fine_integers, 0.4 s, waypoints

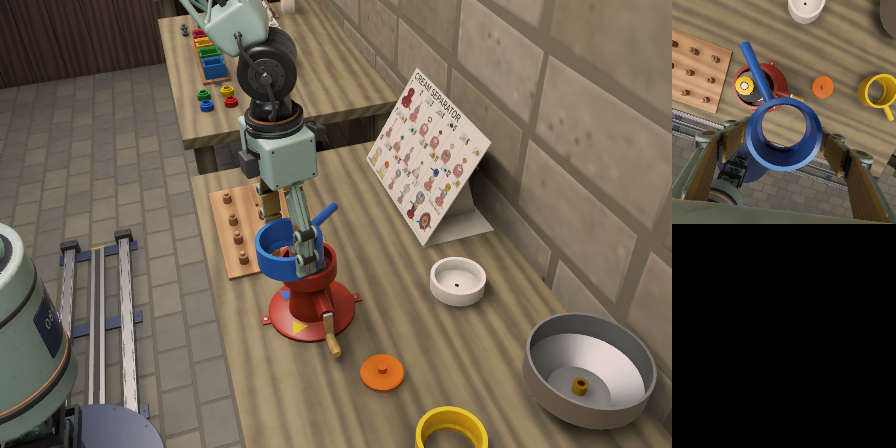R 612 -158 273, 0 -1 -100, 21 -98 1, 118. Camera 487 -977 974, 20 76 -62, 96 -28 -4
61155,-15810,27291,31125,3383,-69,11765

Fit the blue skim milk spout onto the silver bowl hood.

62999,-12109,28261,29125,11742,-45,11428
